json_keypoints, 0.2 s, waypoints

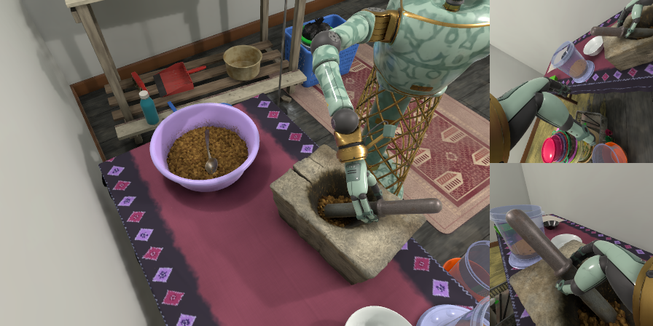R 594 -143 159, 20 66 -72, 96 -28 1, 38, tips 14 14 104, 16 65 105, 4 65 105. L 406 124 280, 0 0 -100, -100 0 0, 81, tips 13 10 103, 18 -89 104, 3 -89 105. Camera 993 -326 770, -59 -16 -79, -23 97 -3
{"right": {"points": [570.1, -222.6, 245.7, 565.7, -135.3, 158.6, 621.4, -151.3, 159.1], "thumb": [13.5, 14.4, 103.7], "index": [16.4, 65.1, 104.9], "middle": [4.4, 64.8, 104.7]}, "left": {"points": [406.4, 124.2, 399.7, 355.9, 124.4, 279.8, 456.5, 124.5, 279.7], "thumb": [12.7, 10.3, 103.3], "index": [17.8, -89.0, 104.3], "middle": [3.5, -89.5, 105.3]}}

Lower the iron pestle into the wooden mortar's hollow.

{"right": {"points": [570.1, -221.2, 245.0, 558.0, -132.0, 157.6, 628.3, -152.0, 158.0], "thumb": [12.5, 7.4, 103.7], "index": [17.4, 73.1, 104.9], "middle": [3.6, 71.6, 104.8]}, "left": {"points": [406.6, 125.0, 399.5, 356.1, 124.9, 279.6, 456.7, 125.1, 279.4]}}
